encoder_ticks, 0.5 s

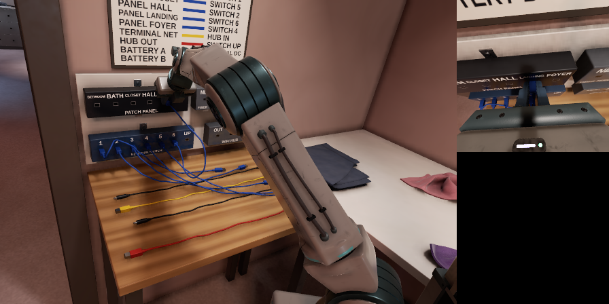R joints 17 40 -53 74 47 35 -22, 538 -564 260, 41 -62 -67, -83 -56 1, 14. Torso joints 404. Base. Camera 301 334 555, 2 -89 -45, -99 -8 11
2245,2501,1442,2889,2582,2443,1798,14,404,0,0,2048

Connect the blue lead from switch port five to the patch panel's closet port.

2243,2499,1439,2886,2577,2453,1803,24,404,0,0,2048
